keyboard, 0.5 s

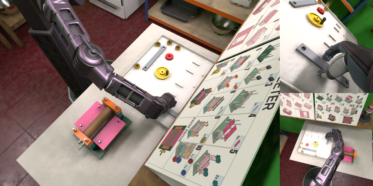R 70 782 356, 0 100 0, 62 0 79, 33, tips 13 16 105, 20 62 105, 6 62 105, -8 34 55, -18 33 50. Base. Camera 802, -4 88 48, 100 4 0

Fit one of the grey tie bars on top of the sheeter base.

> f2 x11 thumb 0 6 0 index 0 -6 0 middle 0 -5 0
